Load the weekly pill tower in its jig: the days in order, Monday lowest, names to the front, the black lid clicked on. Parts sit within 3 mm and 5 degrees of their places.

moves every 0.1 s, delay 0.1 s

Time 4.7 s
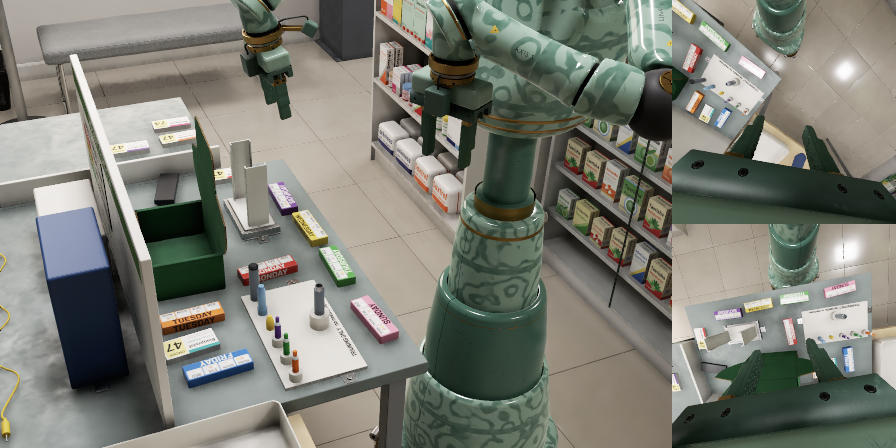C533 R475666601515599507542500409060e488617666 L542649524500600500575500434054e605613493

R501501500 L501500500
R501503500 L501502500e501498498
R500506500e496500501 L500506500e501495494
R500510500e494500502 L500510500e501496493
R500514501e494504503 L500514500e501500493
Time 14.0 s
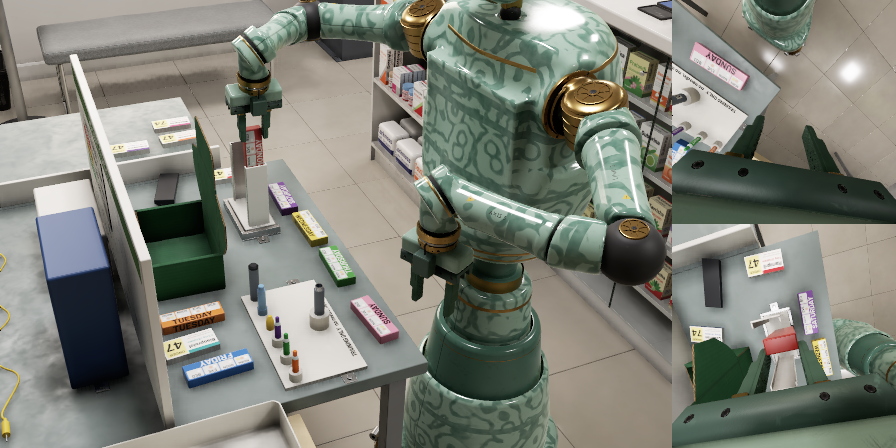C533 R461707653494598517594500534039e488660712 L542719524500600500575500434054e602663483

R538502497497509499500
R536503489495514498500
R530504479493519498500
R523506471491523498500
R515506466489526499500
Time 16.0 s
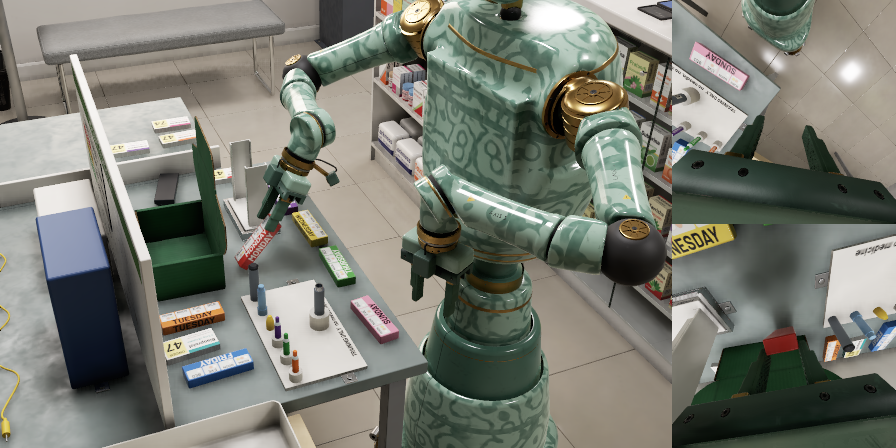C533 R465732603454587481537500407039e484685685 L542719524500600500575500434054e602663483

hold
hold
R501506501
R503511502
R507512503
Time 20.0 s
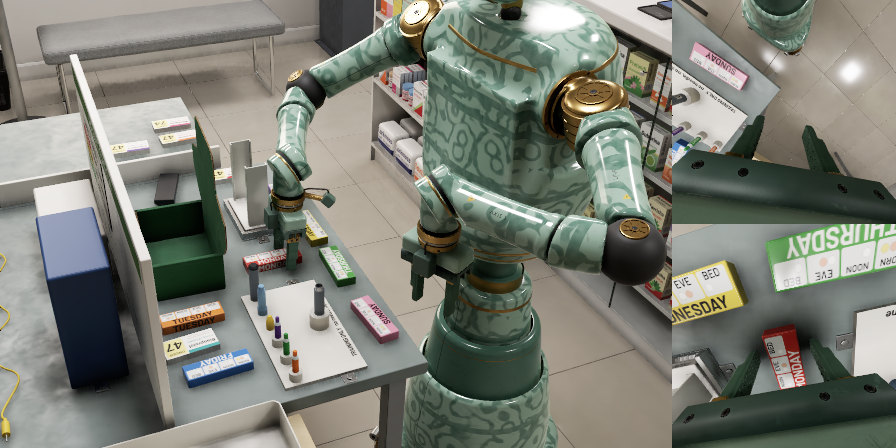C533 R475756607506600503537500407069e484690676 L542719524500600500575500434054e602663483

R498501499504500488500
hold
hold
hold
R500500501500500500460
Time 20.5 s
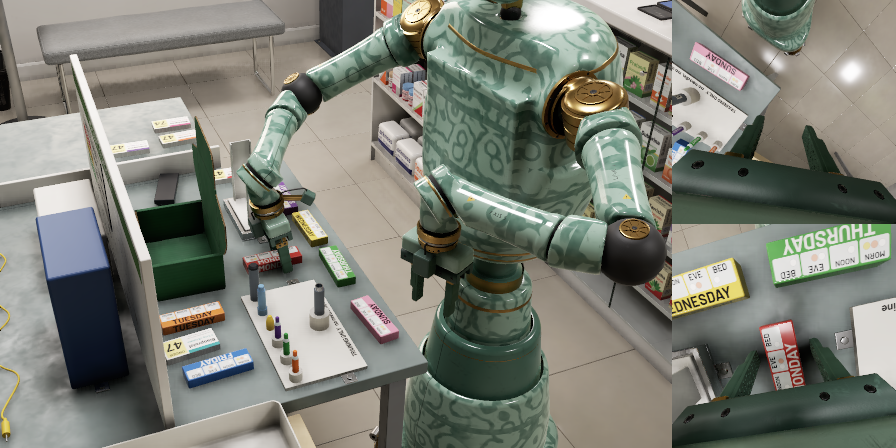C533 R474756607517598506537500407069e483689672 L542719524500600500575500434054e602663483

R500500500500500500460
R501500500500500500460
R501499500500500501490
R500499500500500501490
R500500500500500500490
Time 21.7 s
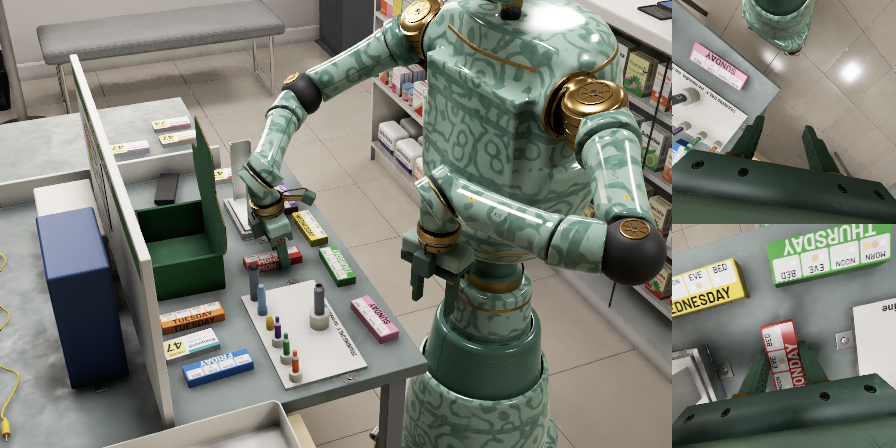C533 R474754607516598506537500407039e483689672 L542719524500600500575500434054e602663483

R501470500
R501459500
R500448500
R500439500
R500434501
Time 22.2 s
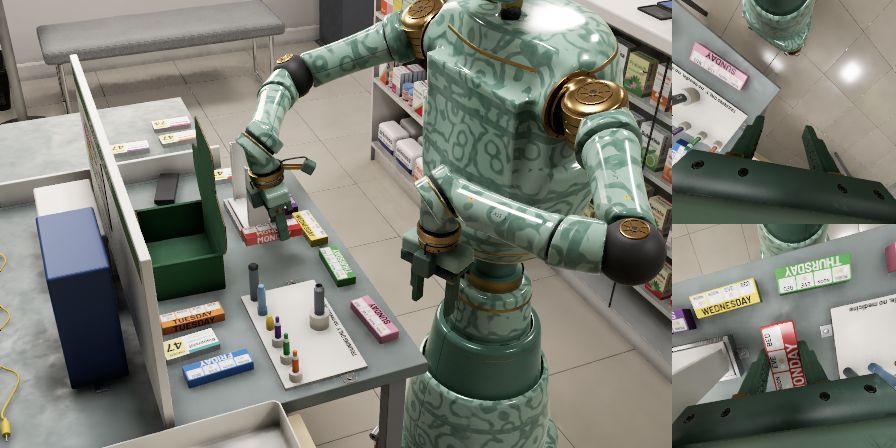C533 R474732606516599506537500407039e477676674 L542719524500600500575500434054e602663483

R500434502501499499500
R496440511501490499500
R491450523500478500500
R485469535500467500500e501485521
R482488541501461499500e505501525
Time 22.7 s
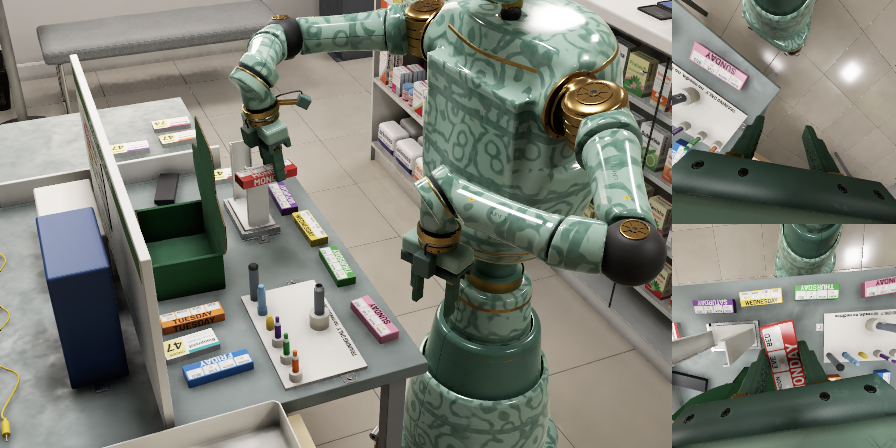C533 R469704618513599511568500427039e474658681 L542719524500600500575500434054e602663483

R480498544501458499500e507503528
R480500544501457500500e509501531
R480500544501457500500e511499534
R480500543501457500500
R480501541500459500500
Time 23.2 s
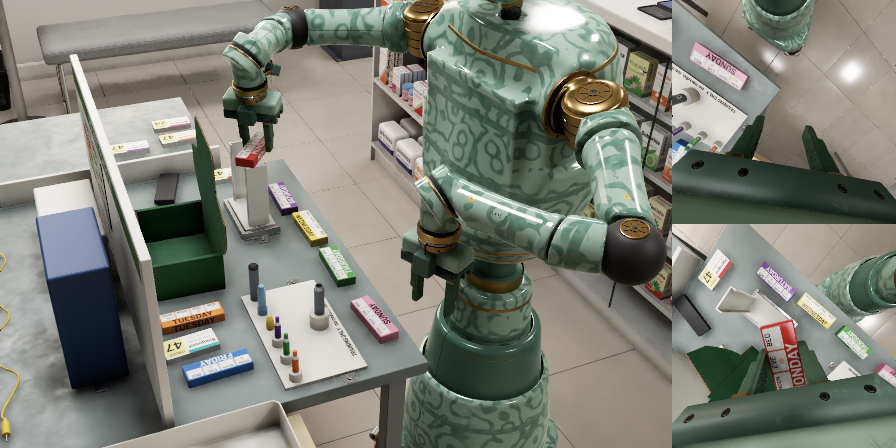C533 R459704638502599517599499489039e479660697 L542719524500600500575500434054e602663483

R482504537500462500500
R486507530501470501500
R491509521501479501500
R495507510500489500500
R498503503
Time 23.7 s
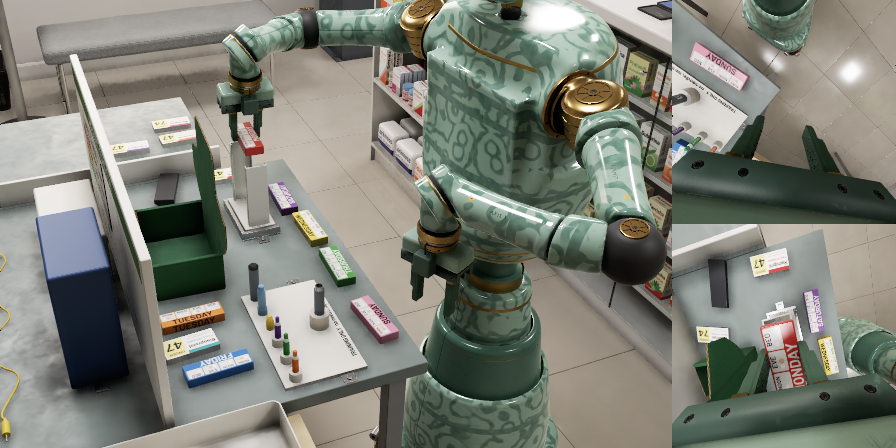C533 R453707652494599516593500536039e486665708 L542719524500600500575500434054e602663483

hold
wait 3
R501500500
R501503500
R500505500
R500505500
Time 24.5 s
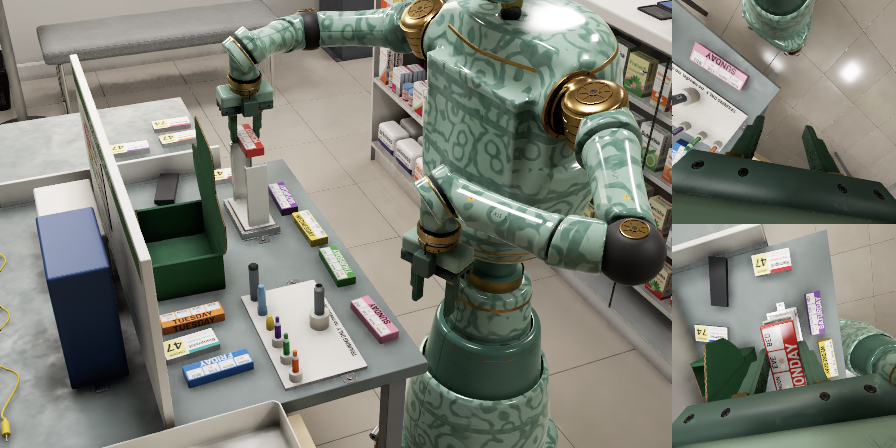C533 R453709652494599516593500537039e486666708 L542719524500600500575500434054e602663483

R500505500
R500506501500499500500
R500505501
R500505500
R500505500
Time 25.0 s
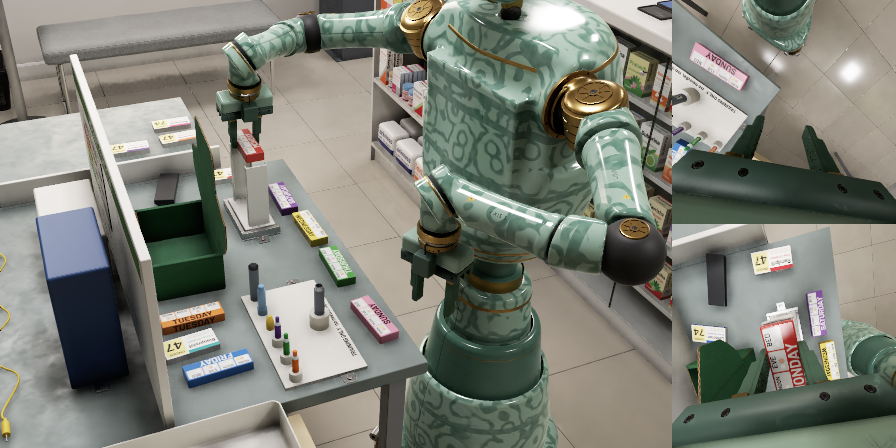C533 R452712652494599516593500537039e487668708 L542719524500600500575500434054e602663483

R500506500
R501505500
R501505500
R500505500
R500505500
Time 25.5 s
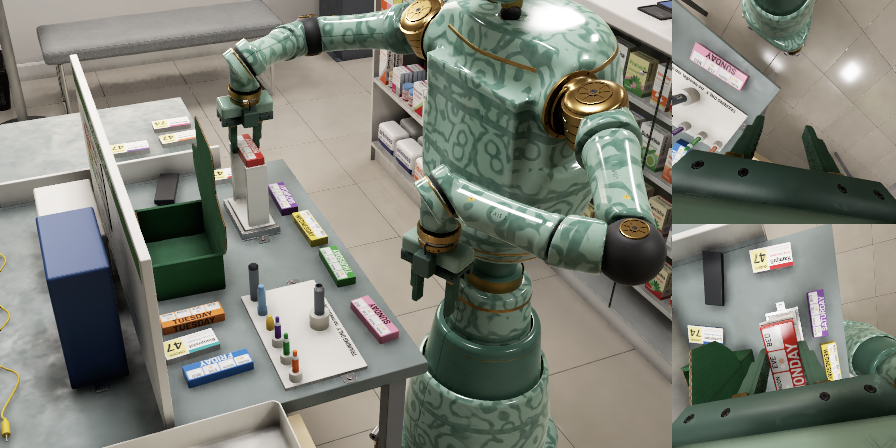C533 R452715652494599516593500537039e487669708 L542719524500600500575500434054e602663483

R500503500
hold
R501500500
hold
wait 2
R500510500
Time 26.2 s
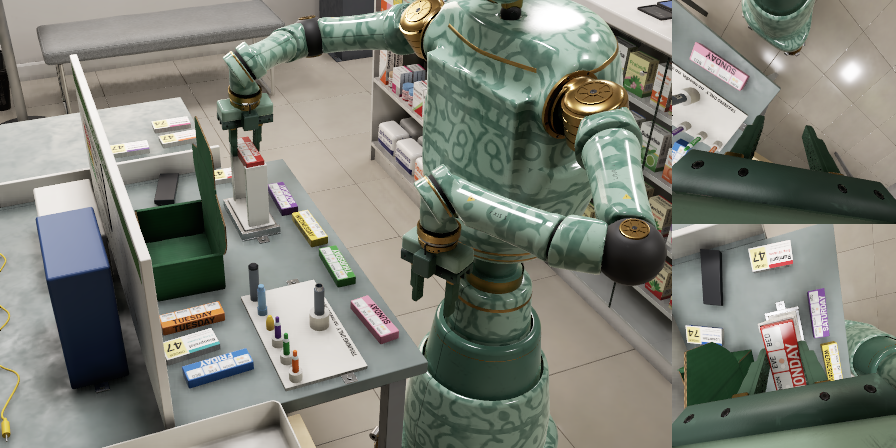C533 R452716652494599516593500537039e487670708 L542719524500600500575500434054e602663483

R500522500
R500531500
R500535500e507521498
R501537500e508523497
R501537500
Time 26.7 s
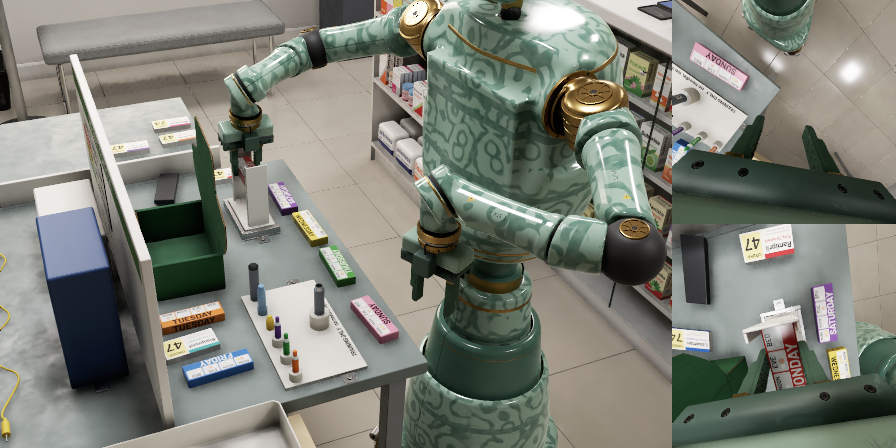C533 R453732652494599516593499537039e490679707 L542719524500600500575500434054e602663483

R500537501
R500535501
R501528500
R501520500
R501513500
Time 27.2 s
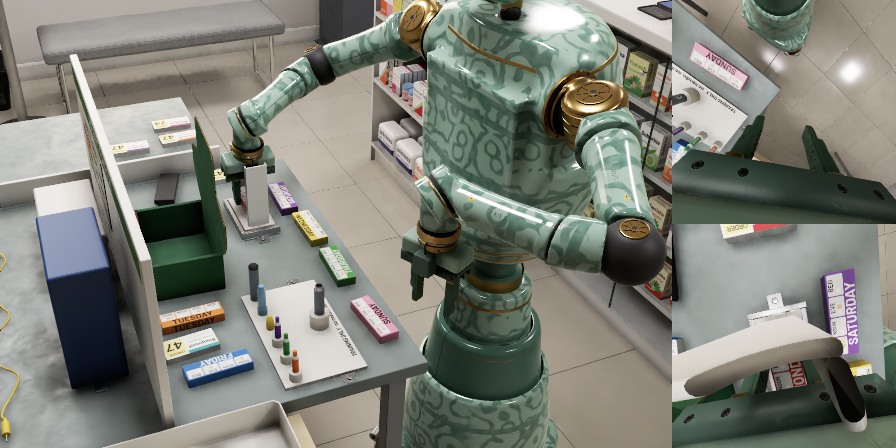C533 R453749653494599516593500537039e493687705 L542719524500600500575500434054e602663483

R500508499
R500504500
hold
hold
R499500500
hold
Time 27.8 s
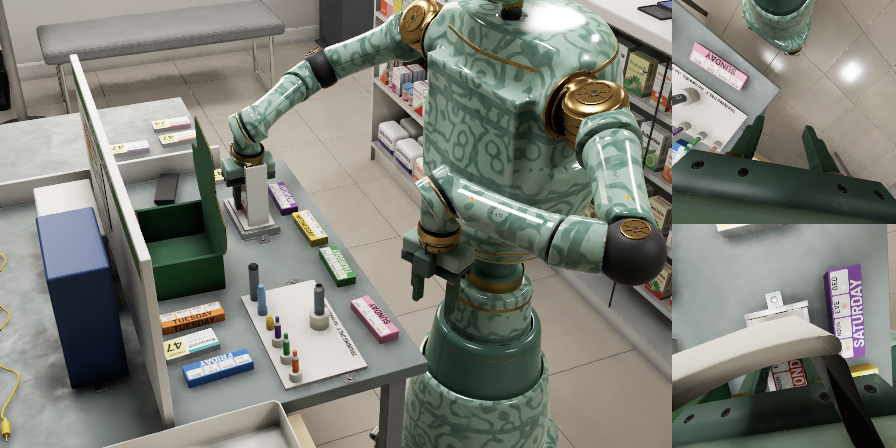C533 R452750652494599516593500537039e494688704 L542719524500600500575500434054e602663483

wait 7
R500500500500500500531
hold
hold
hold
hold
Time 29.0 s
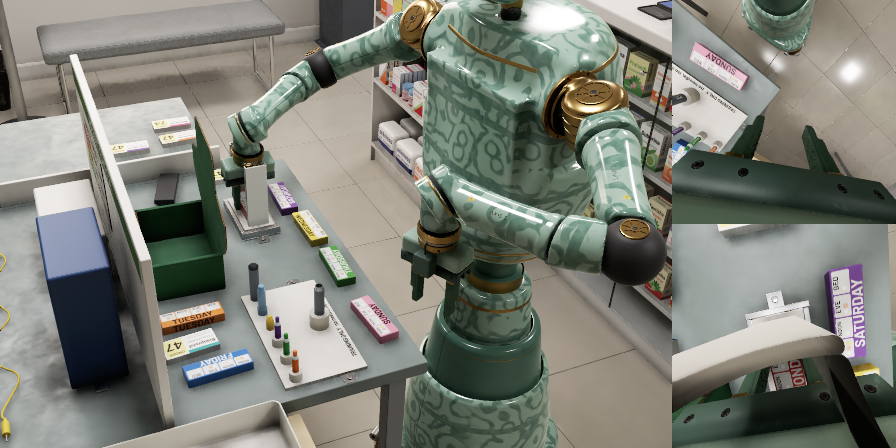C533 R452750652494599516593500537070e493688704 L542719524500600500575500434054e602663483

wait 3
R501499500
R502500501
R502495501
R501485501
R500470500
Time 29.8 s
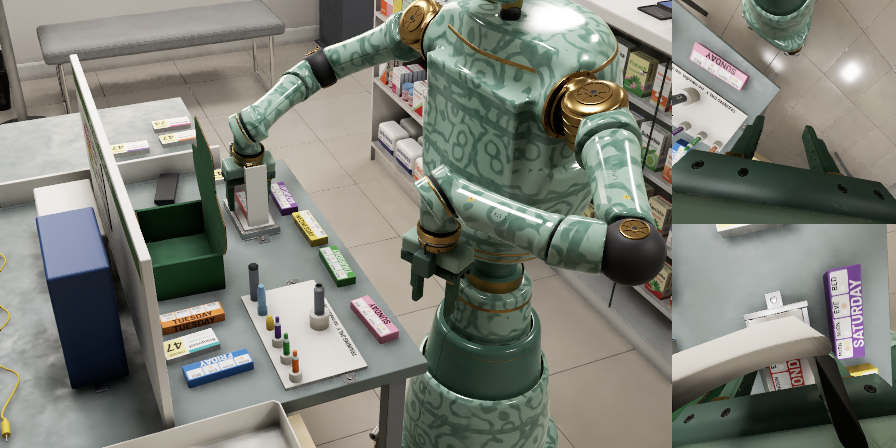C533 R453748653494599516593500537070e493686705 L542719524500600500575500434054e602663483

R500456500
R500447500
R500441500
R501438500
R502438499
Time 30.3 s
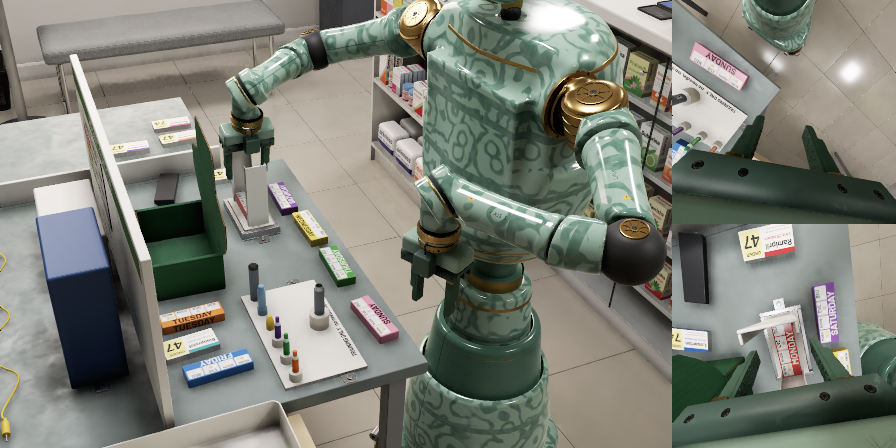C533 R452723652493599516593500538070e488672708 L542719524500600500575500434054e602663483

R511448489499501499500
R526467473498501499500
R538484461497501498500
R543494456496501498500
R544498455496501498500e486502470
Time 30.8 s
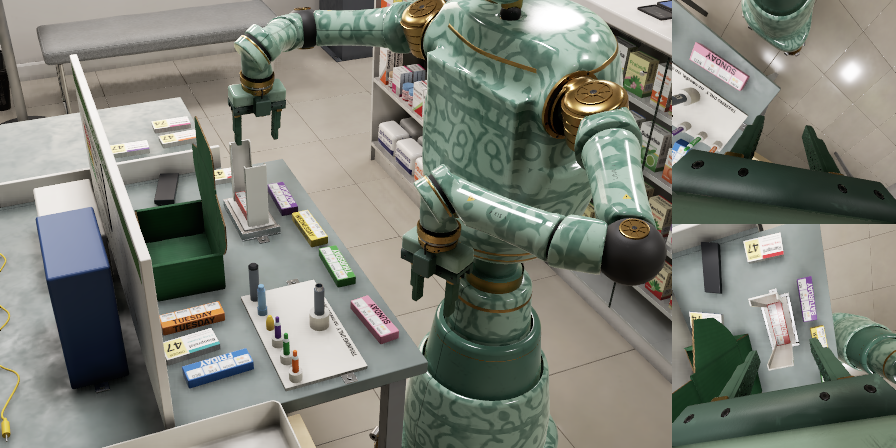C533 R467704638495599512593500536070e482663701 L542719524500600500575500434054e602663483

R545500454496501498500e485503464
R545501454496501497500e486504461
R545501454495501498500e489506457
R544507455495501498500
R542518457496501498500
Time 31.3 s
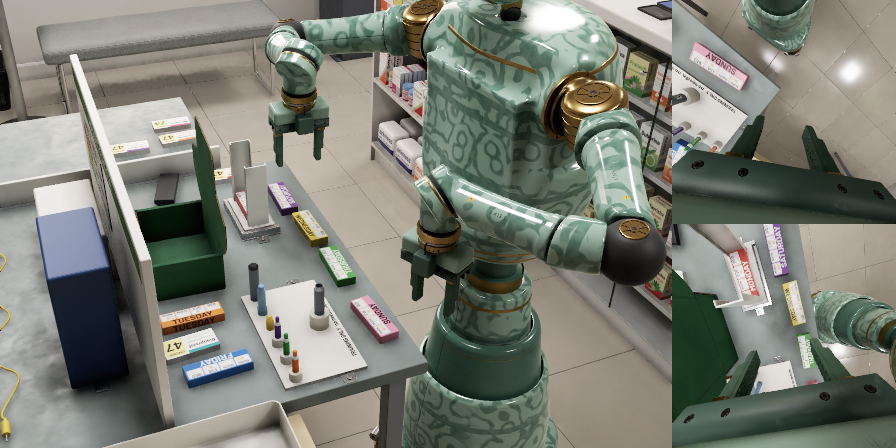C533 R490705614498600505594500534070e475666680 L542719524500600500575500434054e602663483

R536532463496501498500
R527545472e512545475
R517553483497501499500
R509554492
R504547497
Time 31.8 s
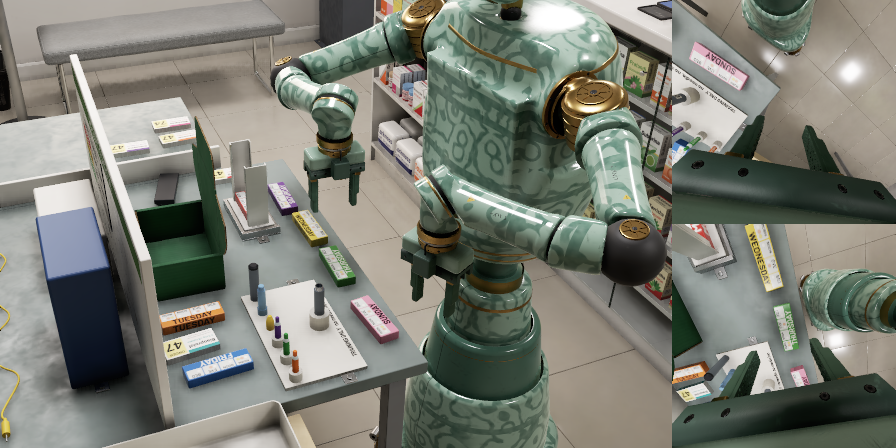C533 R502725601500600501595500533070e481686668 L542719523500600500575500434054e602663483

R501536499
R500522500e512519504
Re507510502
hold
hold
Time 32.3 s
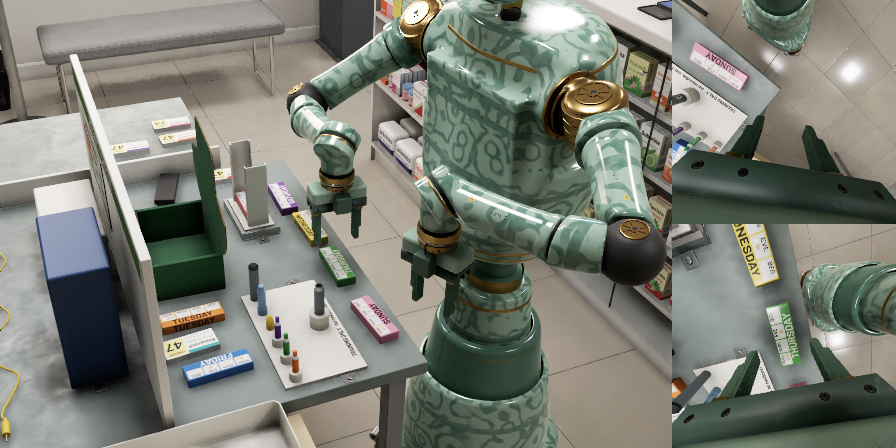C533 R502738601500600500595500533070e486694670 L542719524500600500575500434054e602663483

hold
R501511501500499500500
R501523501
R501531501
R501533501
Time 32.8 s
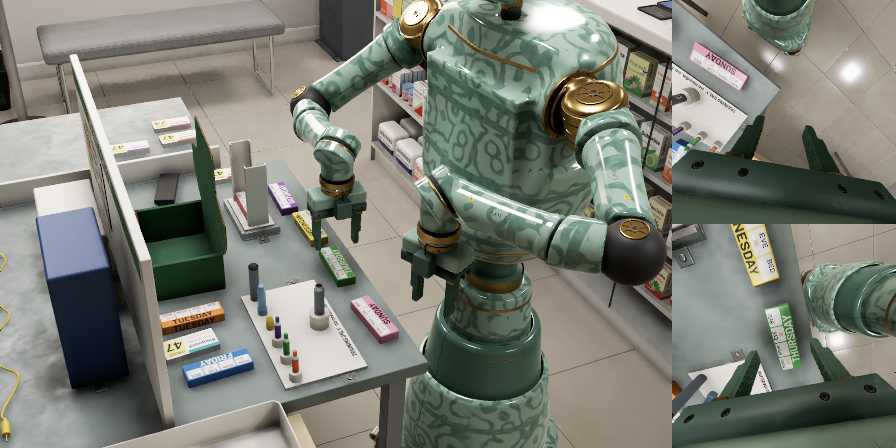C533 R503745601500600500594500533070e490700671 L542719524500600500575500434054e602663483

R501528501
R500520500
R500510500
hold
hold
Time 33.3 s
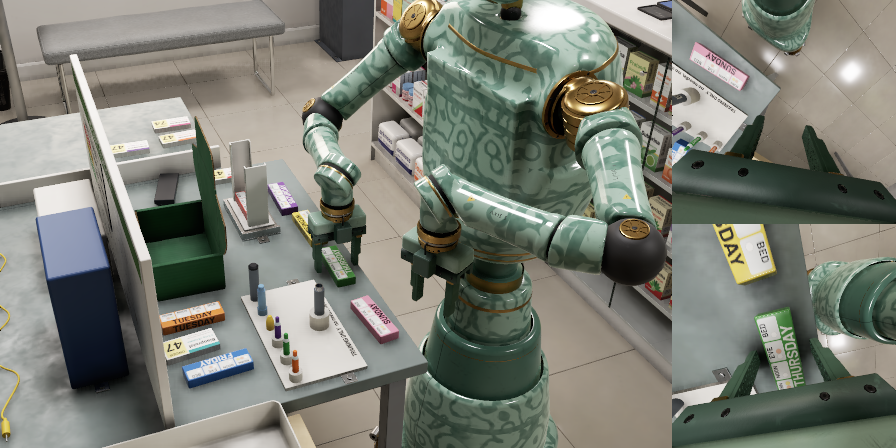C533 R503756601500600500594500533070e495704673 L542719524500600500575500434054e602663483

hold
hold
R500500500500500500460
R500500500500500500460
R500500500500500500460
R500499500500500500490
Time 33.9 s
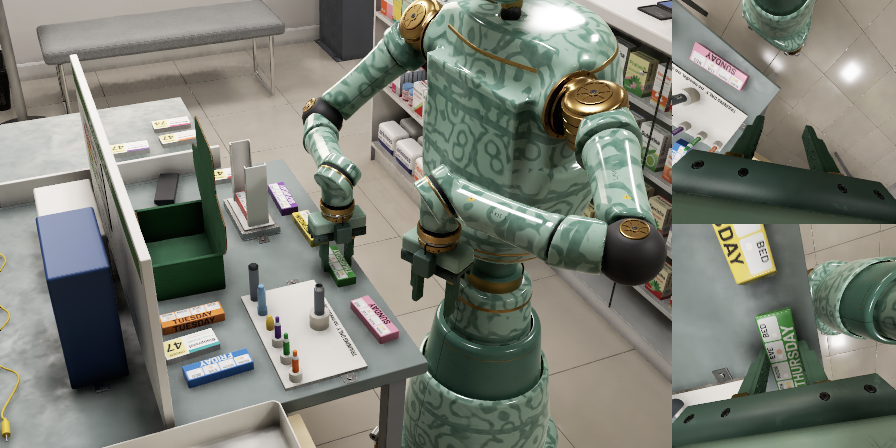C533 R503756601500600500594500533039e495704673 L542719524500600500575500434054e602663483

R500499500500500500490
R500500500500500500490
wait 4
R501495501
R501487501
R500478500e492492498
R500470500e488488496
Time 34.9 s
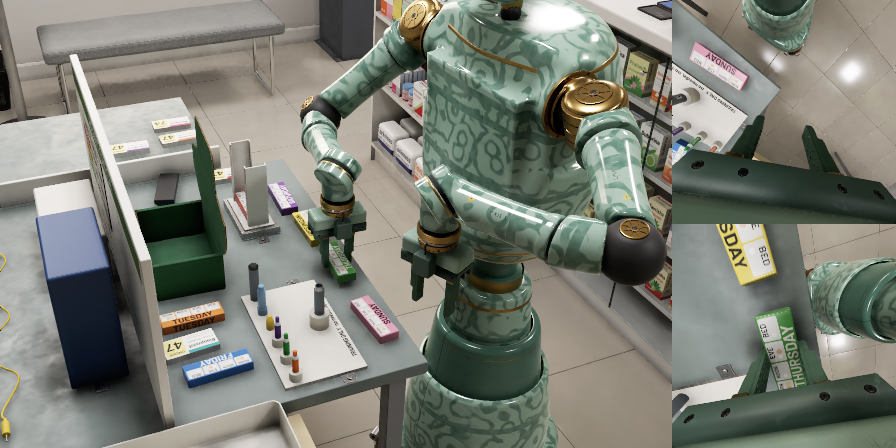C533 R503751601500600500594500533039e493702672 L542719524500600500575500434054e602663483

R500463500
R500459500
R500461500
R501470501
R501481500
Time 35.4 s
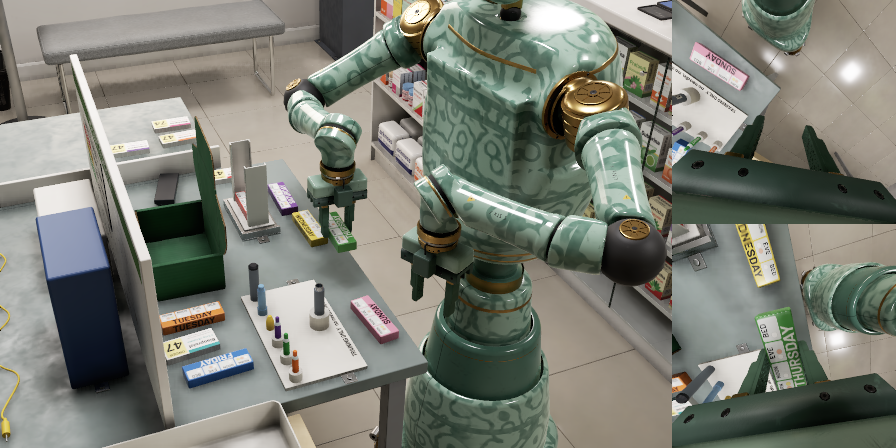C533 R503732601500600500594500533039e483690669 L542719524500600500575500434054e602663483

R500492500
hold
hold
B501500497
B502498488
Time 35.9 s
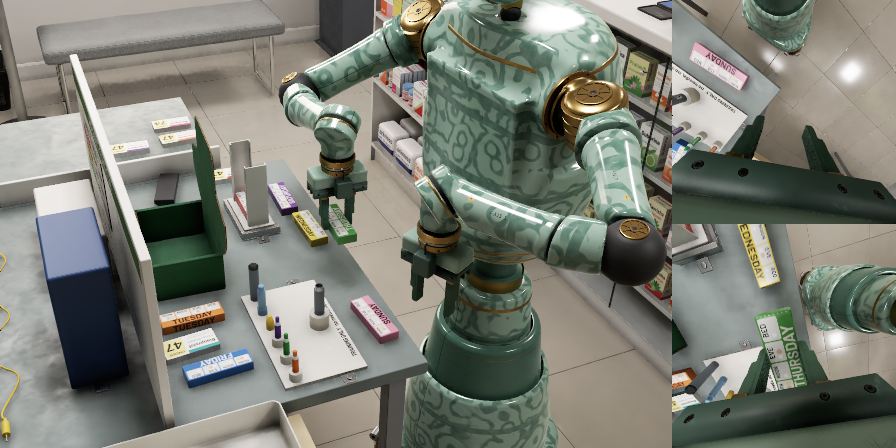C533 R502730601500600500594500533039e482688669 L541719524500600500574500433054e602663483

B504497475
B507495462
B510493451
B511492442
B512491433
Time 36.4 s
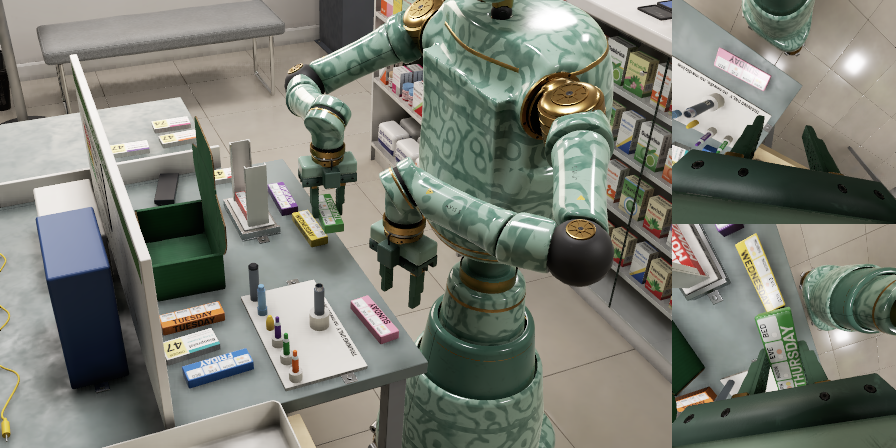C533 R496730615500600500598500519039e486688686 L523719533500600500564500423054e576663484

B513490428
B514490425
B514490424
B513490425
B512490429
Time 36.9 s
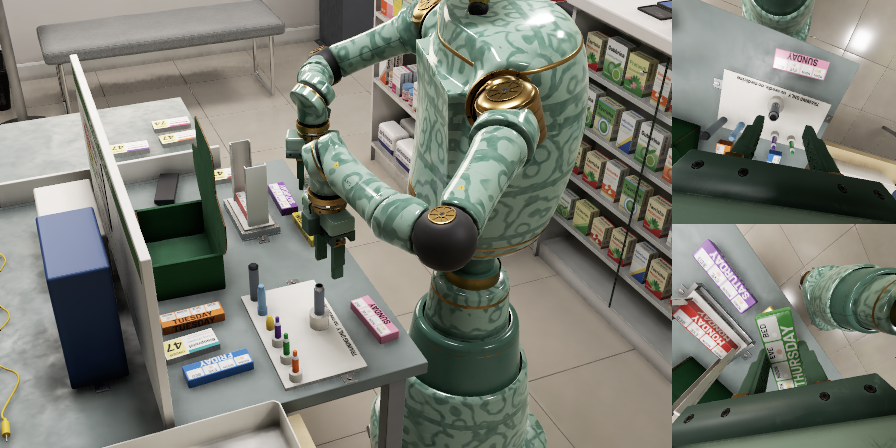C533 R489730646500600500599500488039e500688714 L490719559501600500538500407054e531663495

B512491436
B511492445
B508494455
B506496467
L502499499500500501500 B504497479
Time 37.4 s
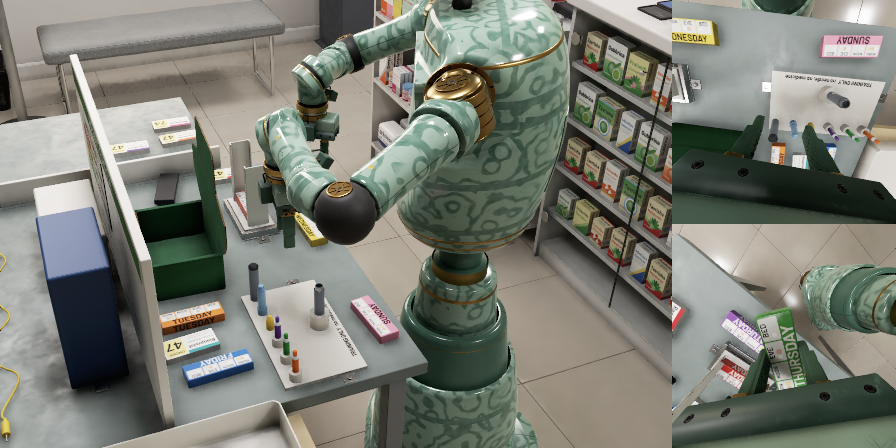C533 R490730663500600500596500472039e513688730 L476719578501600500522500402054e502663509

hold
hold
hold
hold
hold
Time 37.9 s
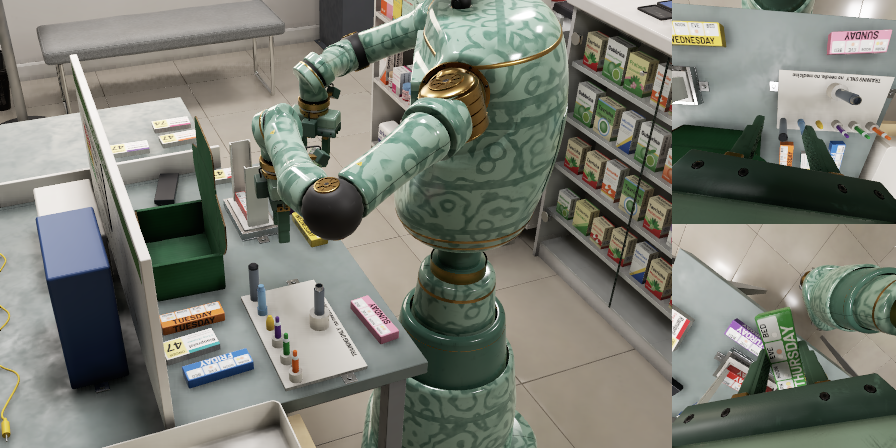C533 R490730665500600500596500471039e514688731 L475719579500600500520500402054e500663511

R499500502500499500500 L500500499
R493499510500496500500 L500499488500499500500
R484499520500492500500 L500499476500497500500
R475499531500487500500 L500499463500496500500
R468499540500484500500 L498499453500495500500
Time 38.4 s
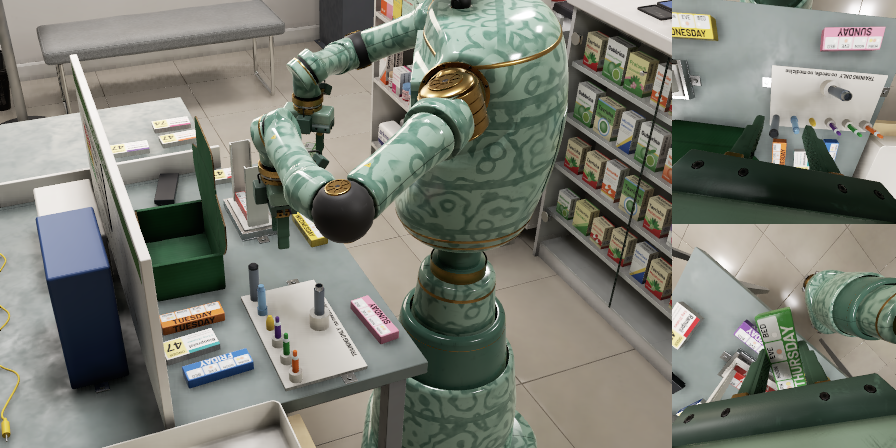C533 R484730673501600500598499482039e517688735 L475719570500600500524500403054e507661505

R465499544500482500500e513503511 L493500449500494500500
R465499545500481501500 L485501449500494500500
R465499545501482501500 L474503454500495500500
R467499542501483501500 L464504462499496500500
R473499534501486501500 L456506471499497500500
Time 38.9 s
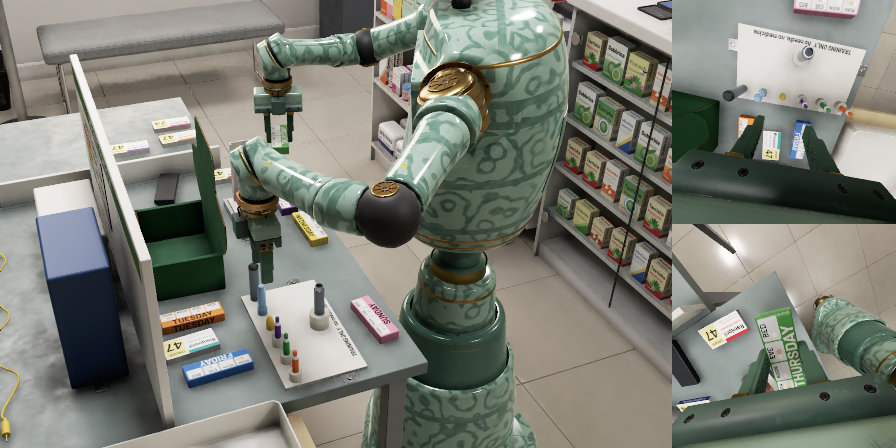C533 R465730696501600500599499515039e522688739 L464720545500600500533500406054e519657498

R481499524500490501500 L451509480499497500500
R490499512 L450515489
R497500503500498500500 L452521497500498501500
L458527508
L466530516
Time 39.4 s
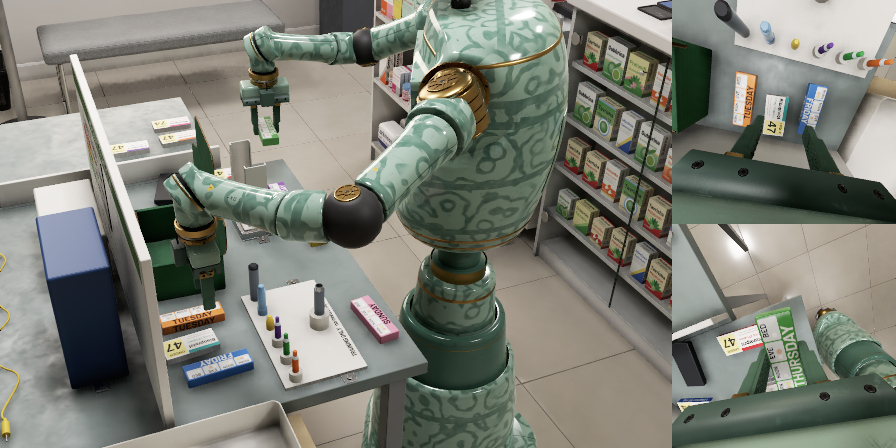C533 R460730703500600500597500525039e521688739 L439729540501600501537500407054e504665508

L477527517
L485519514
L493510509
R501499500
hold
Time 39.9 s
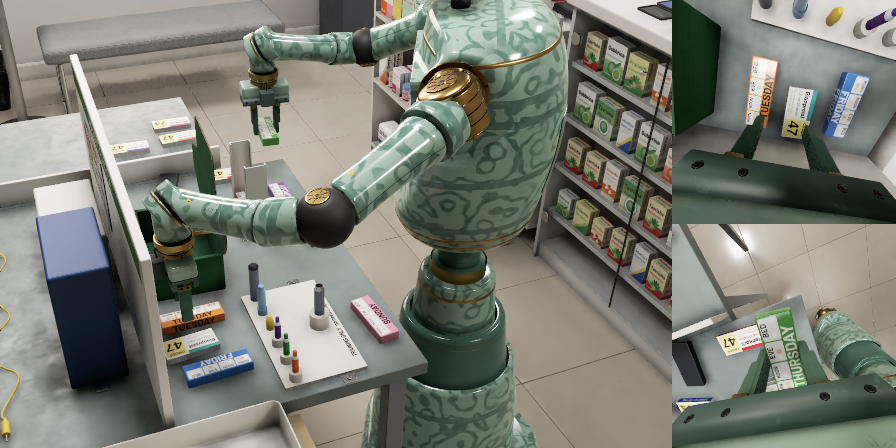C533 R460730703500600500597500525039e521688739 L432738545500600500537500407054e497670516

hold
hold
hold
L495503509
L490506517
L488510521
